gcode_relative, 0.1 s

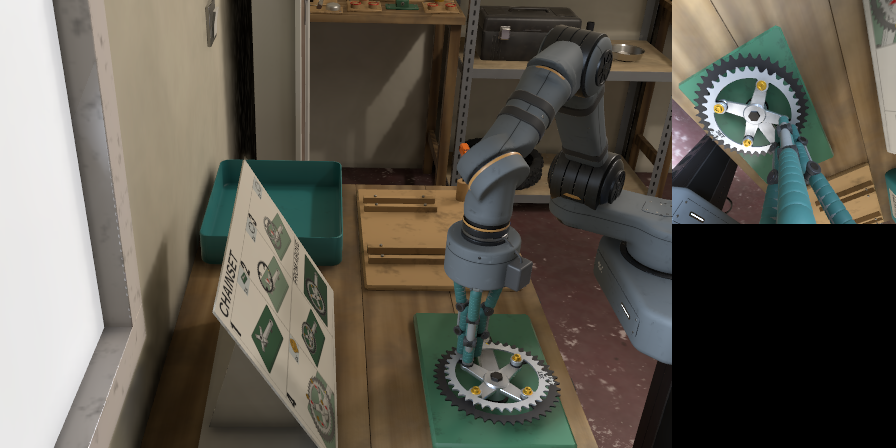R 428 208 73, 0 0 -100, 97 26 0, 8. Base. Camera 652 1112 799, -2 -87 -49, -100 1 2

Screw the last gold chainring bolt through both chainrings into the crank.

G91 G1 X0.0 Y0.0 Z0.0 A-0.1 B-0.4 C-11.1 S0.3
